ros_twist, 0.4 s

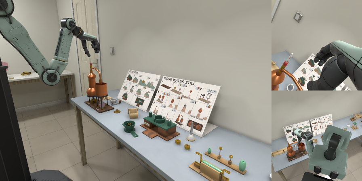R 380 404 439, 15 28 -95, 47 82 32, 60, tips 19 17 148, 31 96 150, 8 96 150, -13 49 79. Base. Camera 809 -779 486, -9 96 -27, 100 9 -1

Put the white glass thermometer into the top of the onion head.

twist: {linear: {x: 0.006, y: -0.011, z: 0.001}, angular: {x: 0.00, y: 0.00, z: 0.00}}
gripper: {position: 0.060}
thumb: {thumb_x: 0.000, thumb_y: 0.000, thumb_z: 0.000}
index: {index_x: 0.000, index_y: 0.000, index_z: 0.000}
middle: {middle_x: 0.000, middle_y: 0.000, middle_z: 0.000}
ring: {ring_x: 0.000, ring_y: 0.000, ring_z: 0.000}
cmd_vel: {linear: {x: 0.000, y: 0.000}, angular: {z: 0.000}}
